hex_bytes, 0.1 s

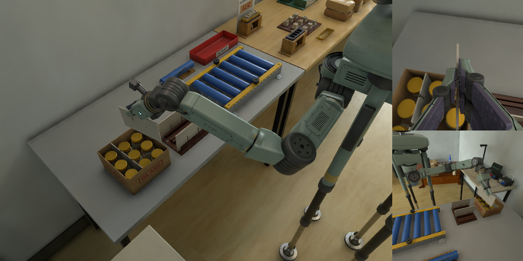R -239 662 692, -63 65 43, 55 -1 83, 2. Base. Camera 880, -3 74 67, 100 4 0

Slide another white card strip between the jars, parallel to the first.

7C479281A7747FF871FFF800800800
